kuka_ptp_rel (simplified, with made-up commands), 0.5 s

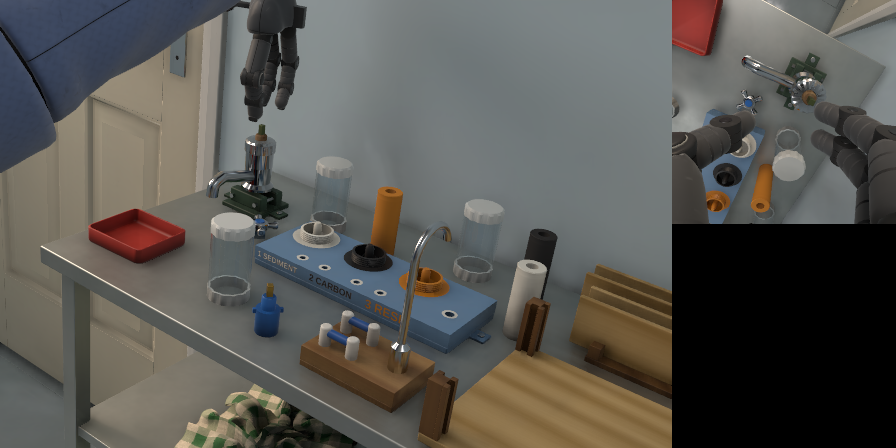R joints 117 13 -112 78 -80 30 133, 866 -4 1011, -1 1 -100, 94 34 -1, 56, tips 0 -40 176, 15 39 178, -15 39 178. Torso joints 558. Camera -181 -831 1425, 77 49 -42, 58 -81 11

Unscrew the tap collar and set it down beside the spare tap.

PTP_REL {A1 0.16, A2 -4.31, A3 -7.27, A4 -3.10, A5 7.50, A6 2.91, A7 24.94}
GRIP(56.6)
